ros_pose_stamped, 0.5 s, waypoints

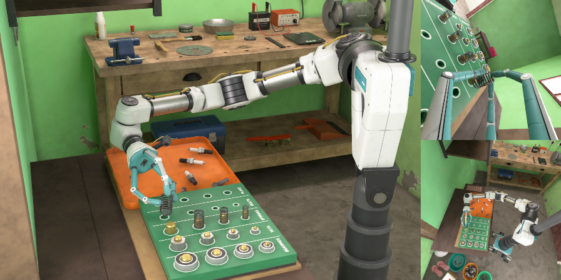R 542 134 127, -48 85 -22, 65 51 56, 24, tips 0 -23 199, 9 5 196, -19 12 199. Base. Camera 401 1334 825, 3 -91 -41, -100 -3 -1
pose: {position: {x: 0.5419, y: 0.1345, z: 0.1270}, orientation: {x: -0.174, y: -0.761, z: -0.464, w: 0.419}}
gripper: {position: 0.0241}
thumb: {thumb_x: 0.0000, thumb_y: -0.0225, thumb_z: 0.1986}
index: {index_x: 0.0088, index_y: 0.0051, index_z: 0.1963}
middle: {middle_x: -0.0193, middle_y: 0.0118, middle_z: 0.1994}
base: {forward: 0.0000, left: 0.0000, turn_left: 0.000}

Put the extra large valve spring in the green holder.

pose: {position: {x: 0.5314, y: 0.1617, z: 0.1205}, orientation: {x: -0.195, y: -0.718, z: -0.476, w: 0.469}}
gripper: {position: 0.0088}
thumb: {thumb_x: 0.0000, thumb_y: -0.0142, thumb_z: 0.1965}
index: {index_x: 0.0083, index_y: 0.0052, index_z: 0.1956}
middle: {middle_x: -0.0121, middle_y: 0.0006, middle_z: 0.1963}
base: {forward: 0.0001, left: -0.0001, turn_left: 0.000}
